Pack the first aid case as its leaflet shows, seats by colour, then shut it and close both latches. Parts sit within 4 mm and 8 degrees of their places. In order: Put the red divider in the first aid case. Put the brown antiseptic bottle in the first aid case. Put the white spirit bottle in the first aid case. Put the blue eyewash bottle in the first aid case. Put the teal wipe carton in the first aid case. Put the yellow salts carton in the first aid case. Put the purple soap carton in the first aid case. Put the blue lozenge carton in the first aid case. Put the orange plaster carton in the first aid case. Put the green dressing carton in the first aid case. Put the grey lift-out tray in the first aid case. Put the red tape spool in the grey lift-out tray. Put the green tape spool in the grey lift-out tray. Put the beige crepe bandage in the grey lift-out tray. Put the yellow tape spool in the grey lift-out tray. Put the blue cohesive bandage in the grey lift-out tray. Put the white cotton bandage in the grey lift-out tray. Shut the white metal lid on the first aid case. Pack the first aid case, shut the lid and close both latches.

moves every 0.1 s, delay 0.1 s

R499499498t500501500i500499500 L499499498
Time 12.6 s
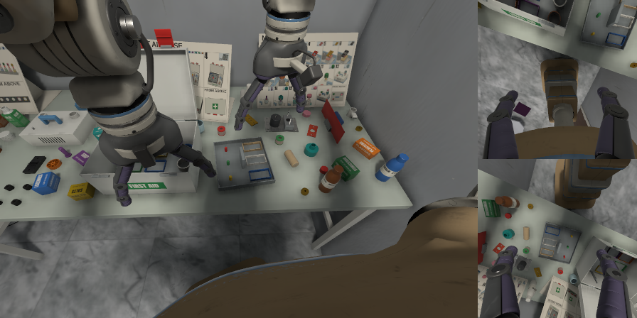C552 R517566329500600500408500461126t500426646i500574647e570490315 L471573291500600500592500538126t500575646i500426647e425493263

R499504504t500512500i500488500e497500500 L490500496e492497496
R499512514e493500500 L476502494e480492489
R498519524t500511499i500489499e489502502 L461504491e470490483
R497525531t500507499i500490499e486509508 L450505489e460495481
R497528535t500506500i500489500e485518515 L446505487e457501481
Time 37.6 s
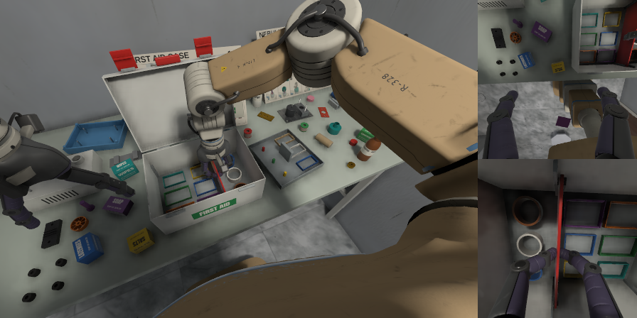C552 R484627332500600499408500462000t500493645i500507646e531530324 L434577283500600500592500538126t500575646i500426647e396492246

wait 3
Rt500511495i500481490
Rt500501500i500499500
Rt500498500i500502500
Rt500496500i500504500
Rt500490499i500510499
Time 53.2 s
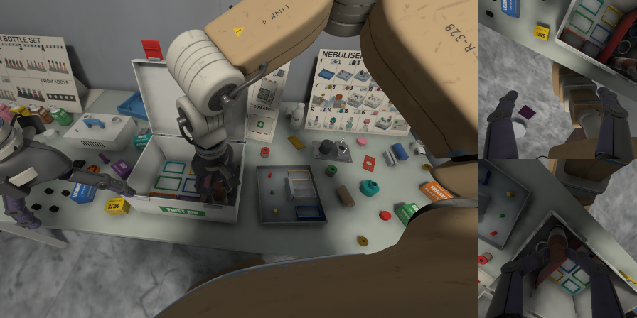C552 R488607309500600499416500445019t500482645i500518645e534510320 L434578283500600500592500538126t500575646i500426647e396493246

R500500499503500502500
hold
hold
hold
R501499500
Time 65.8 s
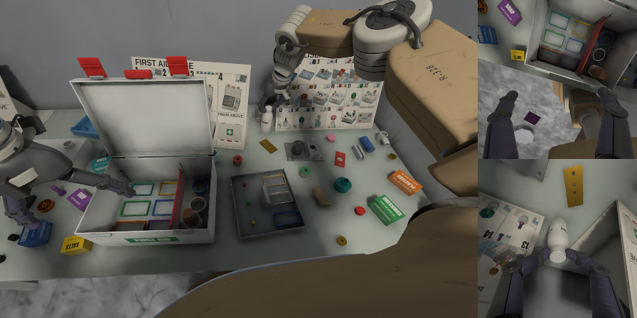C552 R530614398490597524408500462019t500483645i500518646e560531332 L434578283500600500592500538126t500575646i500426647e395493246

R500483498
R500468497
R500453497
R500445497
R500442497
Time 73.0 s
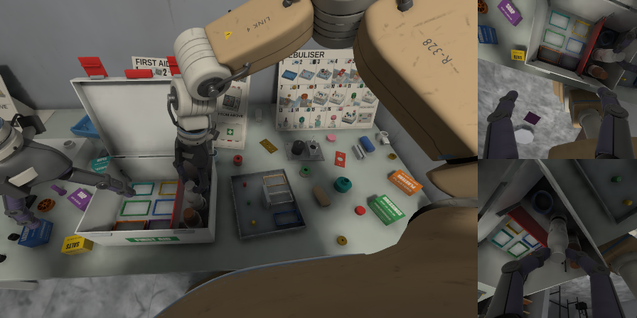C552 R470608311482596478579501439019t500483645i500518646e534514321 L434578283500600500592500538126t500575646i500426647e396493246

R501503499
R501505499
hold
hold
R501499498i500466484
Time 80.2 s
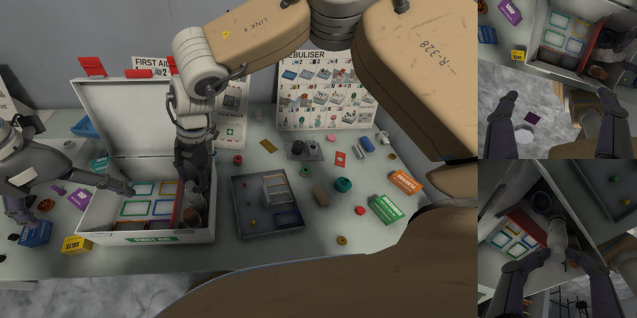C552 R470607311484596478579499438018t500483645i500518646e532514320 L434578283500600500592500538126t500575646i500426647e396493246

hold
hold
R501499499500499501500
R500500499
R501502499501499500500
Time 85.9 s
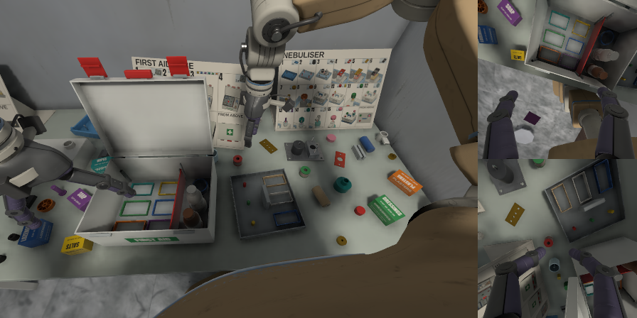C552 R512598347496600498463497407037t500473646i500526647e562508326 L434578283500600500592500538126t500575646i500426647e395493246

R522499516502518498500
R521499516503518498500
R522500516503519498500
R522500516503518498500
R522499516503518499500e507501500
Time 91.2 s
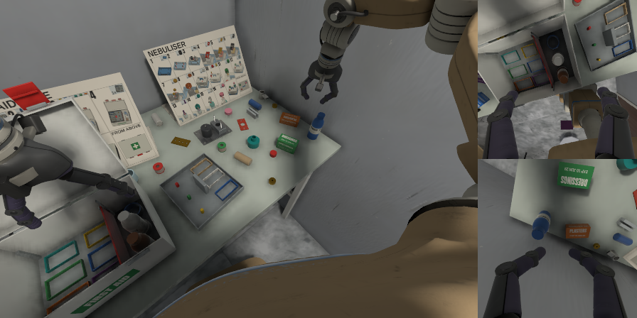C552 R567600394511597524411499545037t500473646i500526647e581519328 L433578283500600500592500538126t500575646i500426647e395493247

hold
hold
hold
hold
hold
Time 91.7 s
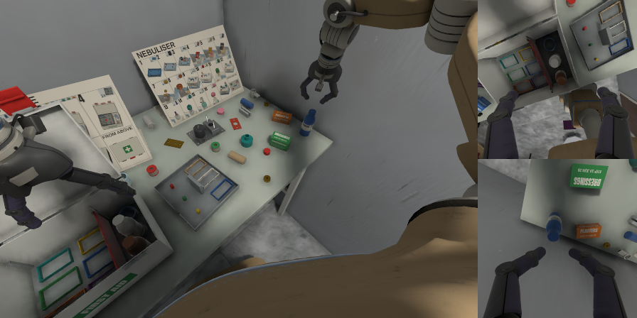C552 R567600393511597524411499545037t500473646i500526647e581519328 L434578283500600500592500538126t500575646i500426647e395493246

R504503497500501500500t500495500i500505500
R508507496500502500500
R507505497
hold
hold
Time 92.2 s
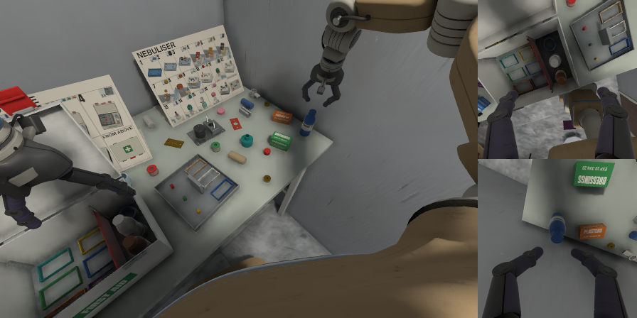C552 R570602393511597523411499547046t500468646i500531647e582520328 L434578283500600500592500538126t500575646i500426647e395493246

hold
hold
hold
R500498497
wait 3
R500507498
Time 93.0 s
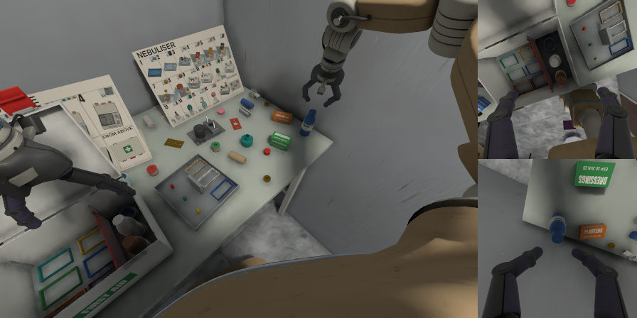C552 R570602393511597523411499547047t500468646i500531647e583520328 L434578283500600500592500538126t500575646i500426647e395493246

R500516497
R500521497
R499520498
R499517498500500500500
R499513498
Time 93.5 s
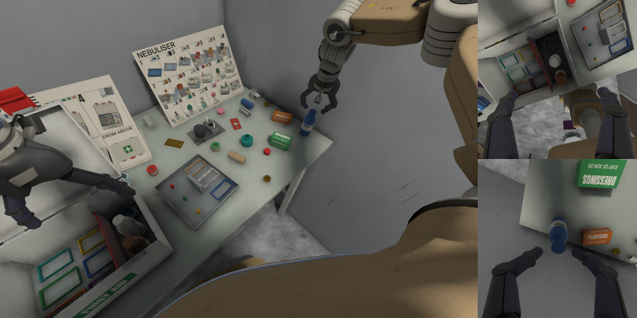C552 R570611393512597523412500547047t500468646i500531647e583526330 L434578283500600500592500538126t500575646i500426647e395493246

R500506498
hold
hold
R499498498
hold
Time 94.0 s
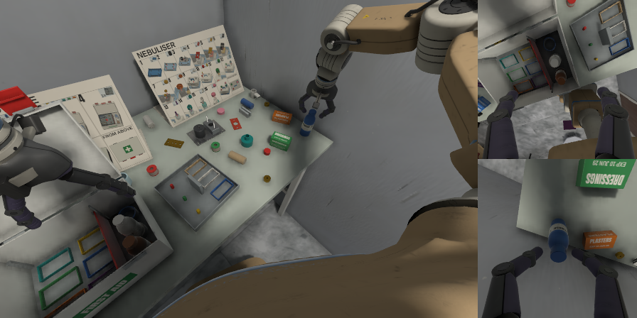C552 R570614393512597523412499547047t500468646i500531647e583527330 L434578283500600500592500538126t500575646i500426647e395493246

R499498499
R499498500
R499498500
hold
hold
hold
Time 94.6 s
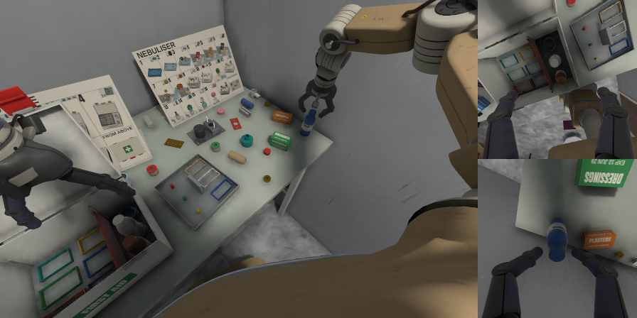C552 R570614393512597523412499547047t500468646i500531647e582527330 L434578283500600500592500538126t500575646i500426647e395493246

Rt500512500i500487500
hold
Rt500512500i500487500
Rt500504499i500494498
Rt500511496i500483493
Rt500520491i500471486
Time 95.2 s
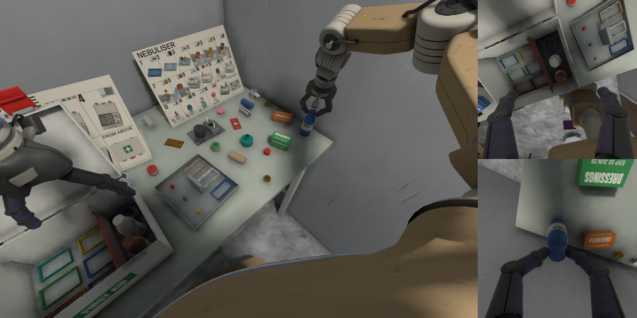C552 R570614393512597523412499547022t500480646i500519647e582527330 L434578283500600500592500538126t500575646i500426647e395493246

Rt500526488i500465481
hold
hold
hold
R499483498
R499467498
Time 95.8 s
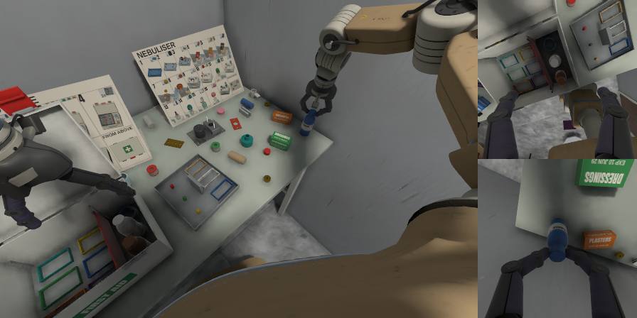C552 R570614393512597523412500547019t500482645i500517646e582526330 L434578283500600500592500538126t500575646i500426647e395493246

R499455498499496500500
R500451498499492500500
R499450498499487500500
R498451497498484499500
R492455495498483499500
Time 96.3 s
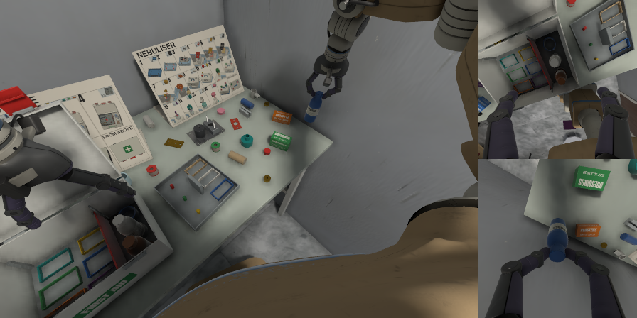C552 R569591393508597523406500533019t500482645i500517646e582514326 L434578283500600500592500538126t500575646i500426647e395493246

R483458492499482500500
R472470487499482500500
R463482483499482500500
R458491481500482500500
R458495481500483500500
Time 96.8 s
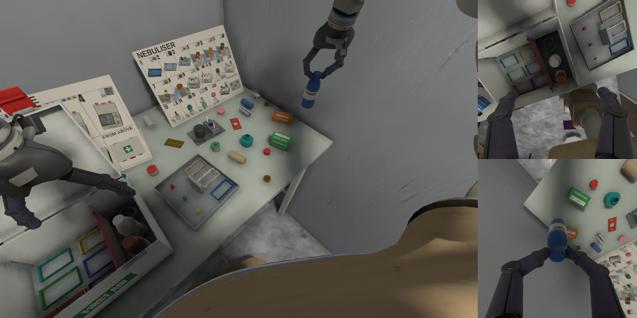C552 R556575388501597523400501501019t500482645i500517646e580506324 L433578283500600500592500538126t500575646i500426647e395493246

R462497483500484500500
R468498486500487500500e489493498
R482498490500492501500e492493498
hold
R500498498
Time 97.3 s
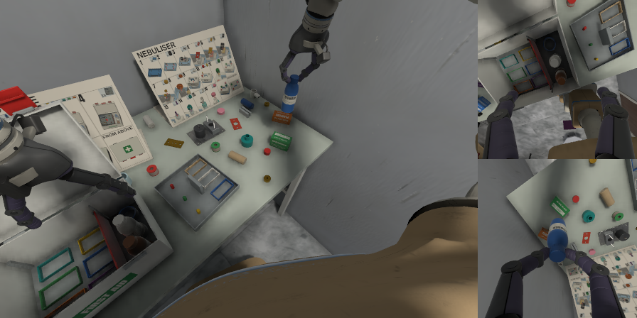C552 R541574382496597523402501478019t500482645i500517646e577503322 L434578283500600500592500538126t500575646i500426647e395493246

hold
hold
hold
B500502500
B498507501
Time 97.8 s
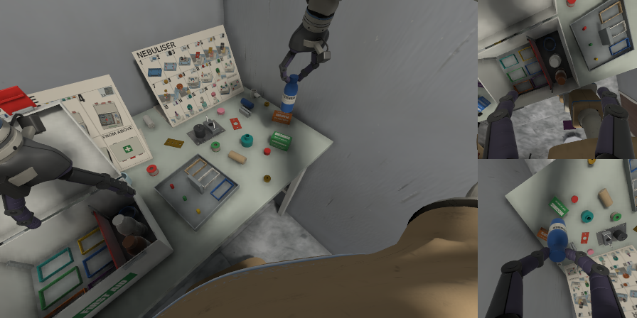C552 R541574382495597523402500479019t500482645i500517646e577503322 L434578283500600500592500538126t500575646i500426647e395493246

B496514502
B495521504
B493528505
B491535507
B490542508
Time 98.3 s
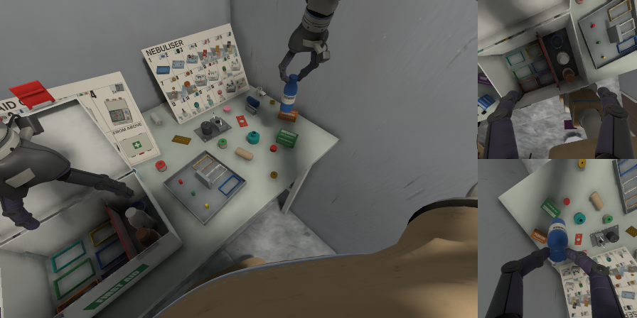C552 R540574382495597523402500479019t500482645i500517646e574502321 L433578283500600500592500538126t500575646i500426647e392493243

B489547509
B487553510
B485558511
B485560512
B484563513
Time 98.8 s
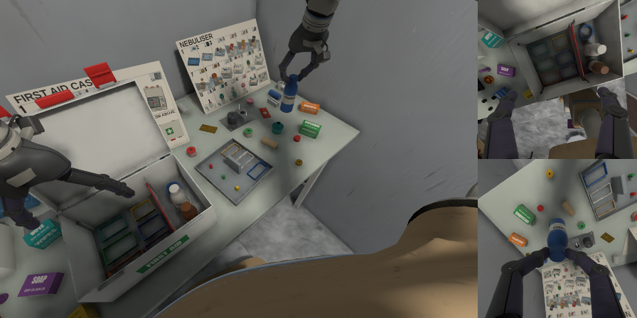C552 R541574382495597523402500479019t500482645i500517646e574502321 L433578283500600500592500538126t500575646i500426647e392493243

B483567513
B483566513
B483566513
B483567513
B484566513
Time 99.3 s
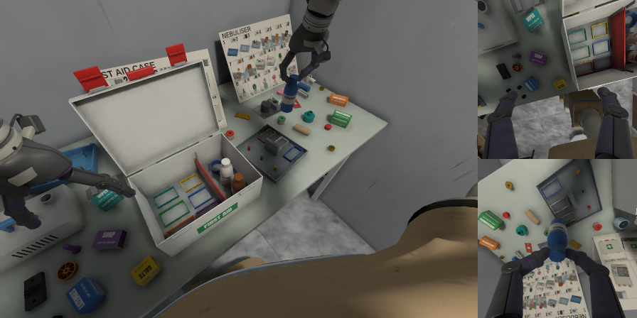C552 R541574382495597523402500479019t500482645i500517646e574503320 L434578283500600500592500538126t500575646i500426647e392493243

B485562512
B485559511
B485557511
B487551510
B489545509
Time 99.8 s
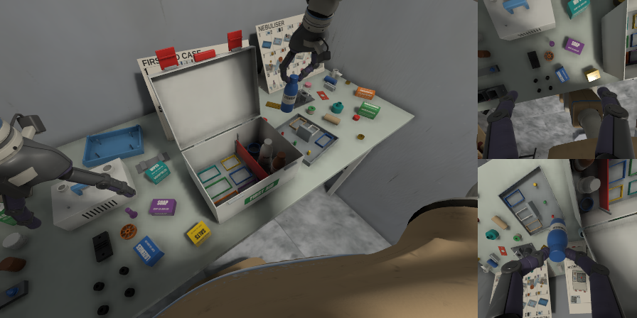C552 R541574382495597523402500479019t500482645i500517646e575503321 L434578283500600500592500538126t500575646i500426647e393493244

B490540508
B492533506
B494527505
R502499499500500500500 B495519504
B497512502
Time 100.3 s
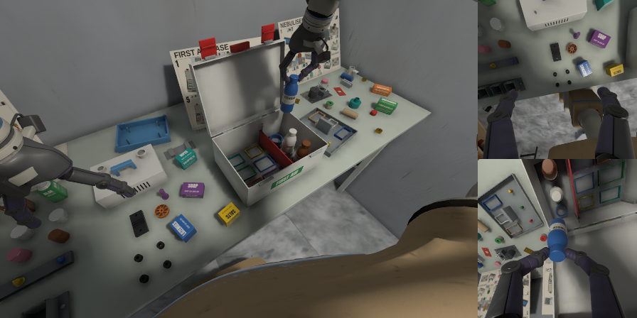C552 R541574382495597523402500479019t500482645i500517646e577503322 L434578283500600500592500538126t500575646i500426647e395493246

hold
hold
R502500500
R503507499
R504516498500501501500
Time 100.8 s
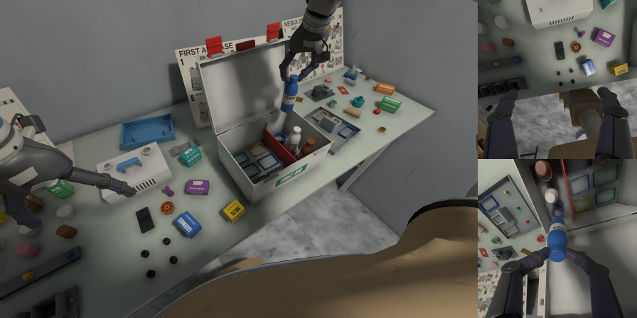C552 R541575382495597523402500479019t500482645i500517646e577503323 L434578283500600500592500538126t500575646i500426647e395493246

R503528498
R501538498
R500540499
R500539498
R500533498
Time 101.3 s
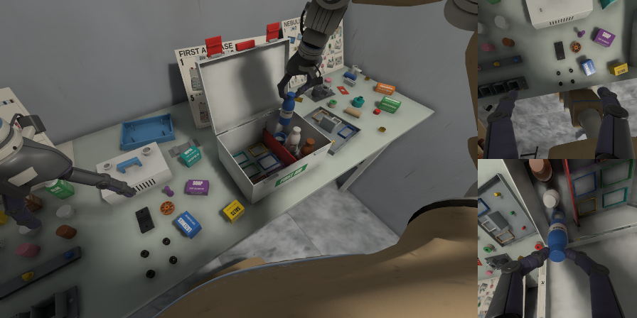C552 R542593382495597523402500480019t500482645i500517646e581514327 L434578283500600500592500538126t500575646i500426647e395493246

R499527498501500500500
R499521498
R500516498
R500508498
hold
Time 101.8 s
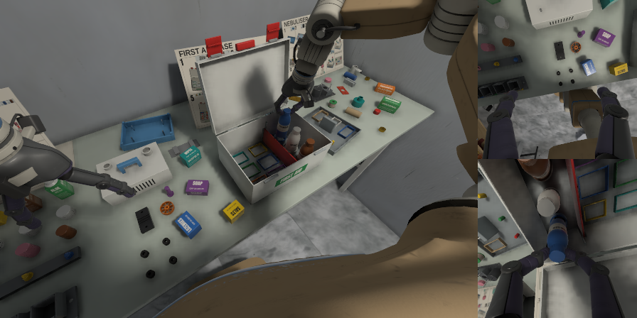C552 R542607382495597523402500480019t500482645i500517646e581520329 L434578283500600500592500538126t500575646i500426647e395493246

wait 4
R499498498
hold
hold
R499498499
Rt500525488i500466483
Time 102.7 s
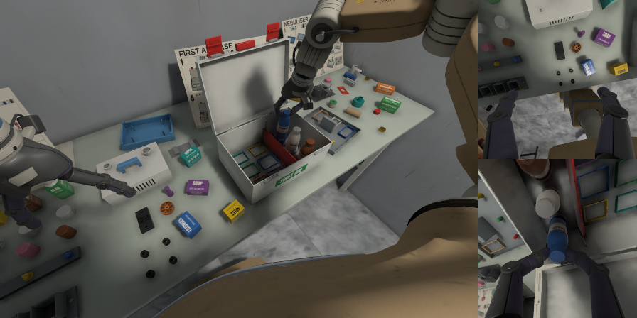C552 R542607382495597523402500480019t500482645i500517646e581520329 L434578283500600500592500538126t500575646i500426647e395493246

hold
R499498497
R498499497
R498500497
R499502498
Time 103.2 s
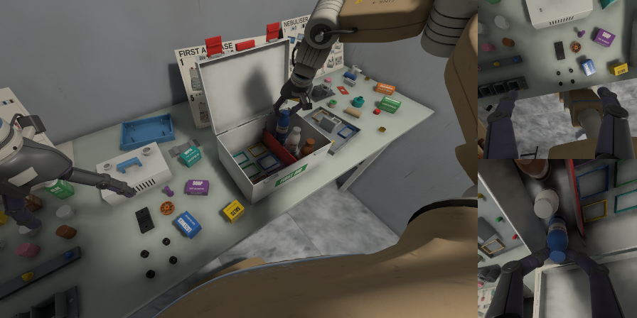C552 R541607382495597523402500480019t500483645i500518646e581520329 L434578283500600500592500538126t500575646i500426647e395493246

R500503498
R500503499
hold
hold
hold
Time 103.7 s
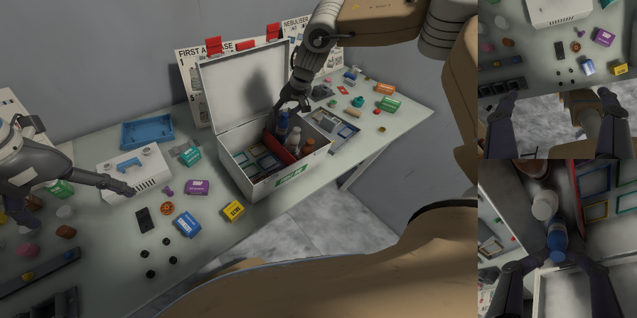C552 R541609382495597523402500480019t500483645i500518646e581521329 L434578283500600500592500538126t500575646i500426647e395493246

R500501498
R500504498
R500506498
R499505498
R499504498
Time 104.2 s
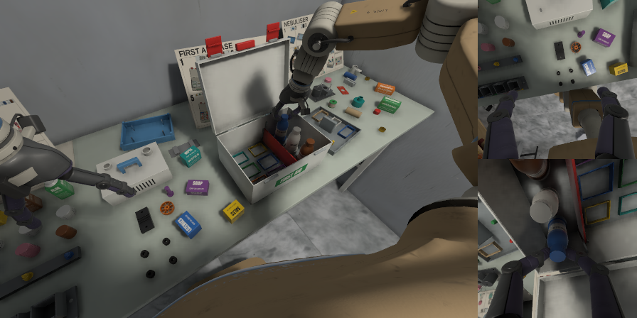C552 R541612382495597523402500480019t500483645i500518646e580523330 L434578283500600500592500538126t500575646i500426647e395493246

R500502498
hold
hold
hold
R499499499t500513495i500481493
Rt500499500i500499500
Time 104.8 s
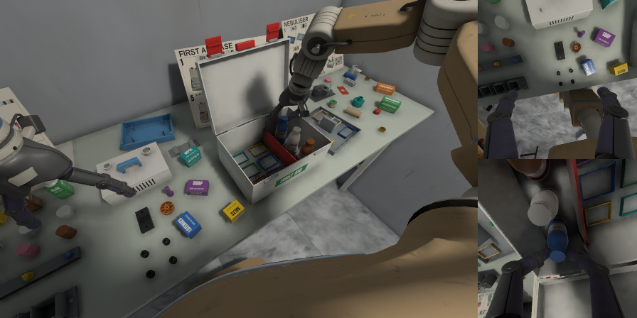C552 R541613382495597523402500480019t500482645i500518646e580524330 L434578283500600500592500538126t500575646i500426647e395493246

Rt500498500i500502500
R500498498t500496500i500504500
Rt500493500i500508500
Rt500492500
Rt500495500
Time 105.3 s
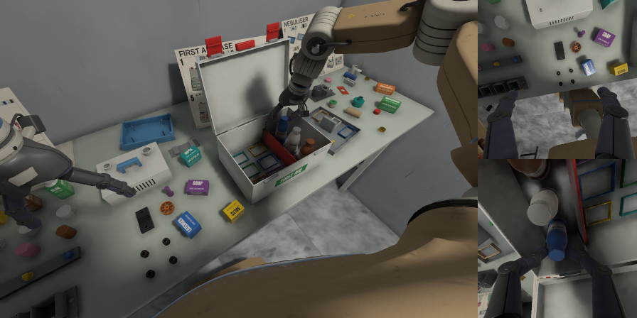C552 R541613382495597523402500480034t500474646i500525647e580524330 L434578283500600500592500538126t500575646i500426647e395493246

Rt500499500i500502500
hold
hold
R499484499
R497469498500501500500
R488460492499504501500
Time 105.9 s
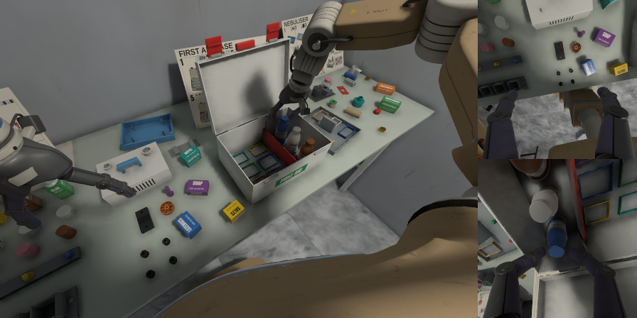C552 R541607382495597524402499480037t500473646i500527647e581521329 L434578283500600500592500538126t500575646i500426647e395493246

R478462485498508503500
R465473478498512504500
R457486473497515505500
R454495471497516505500
R453498471497516505500e469497502
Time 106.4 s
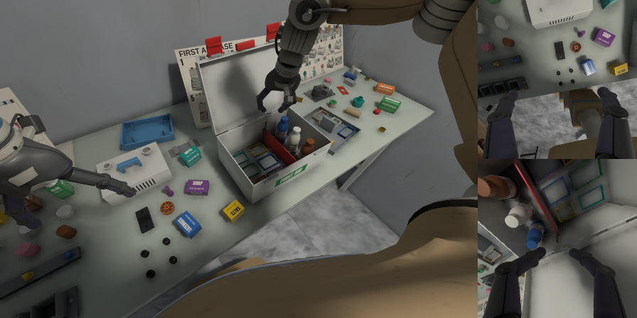C552 R523596371492597521400492502037t500473646i500527647e573516329 L434578283500600500592500538126t500575646i500426647e395493246

R452499470496516505500e465495500
R453498471496515506500e466497499
R454499473497515506500e465502499
R452499475497516505500e461504497
R450499480496516505500e456507495
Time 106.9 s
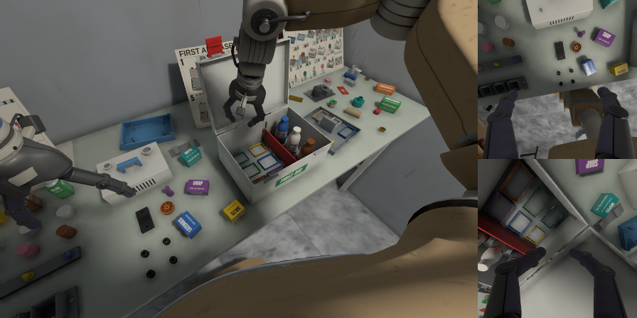C552 R498596357489598518406484531037t500473646i500527647e554515328 L434578283500600500592500538126t500575646i500426647e395493246

R448499485496516505500e453508491
R447499491496516505500e449509486
R448500495497515505500
R450507497497515505500
R455518497497515505500
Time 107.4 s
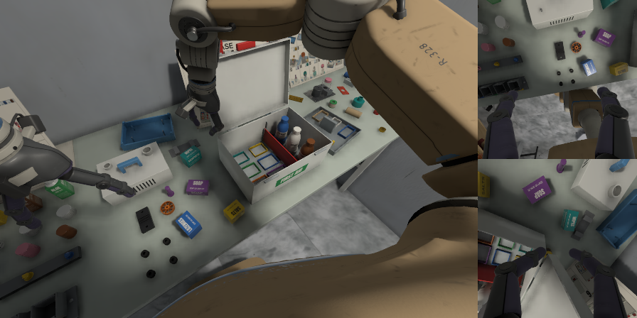C552 R470598353486598514421481558037t500473646i500527647e527520320 L434578283500600500592500538126t500575646i500426647e396493246

R471533498499509503500
R485544499
R496547500501500501500
R501542500
R503525500
